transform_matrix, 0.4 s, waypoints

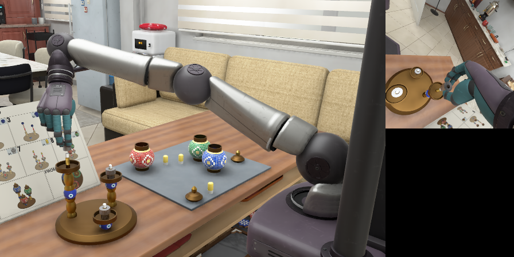R 595 287 234, 1 0 -100, -73 68 -1, 19, tips 15 28 124, 24 63 125, 6 62 126, -10 43 56, -22 42 51. Base. Camera -220 772 566, 61 -73 -31, -76 -65 2
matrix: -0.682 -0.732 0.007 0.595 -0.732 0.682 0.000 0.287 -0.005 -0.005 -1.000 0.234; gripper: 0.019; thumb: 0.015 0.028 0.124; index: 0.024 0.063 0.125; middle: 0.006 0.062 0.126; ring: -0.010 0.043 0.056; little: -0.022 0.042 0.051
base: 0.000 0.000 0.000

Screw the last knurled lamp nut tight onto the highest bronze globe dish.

matrix: -0.682 -0.731 0.026 0.596 -0.732 0.682 -0.002 0.287 -0.016 -0.021 -1.000 0.217; gripper: 0.004; thumb: 0.016 0.038 0.121; index: 0.023 0.059 0.124; middle: 0.006 0.056 0.124; ring: -0.010 0.043 0.055; little: -0.021 0.042 0.051
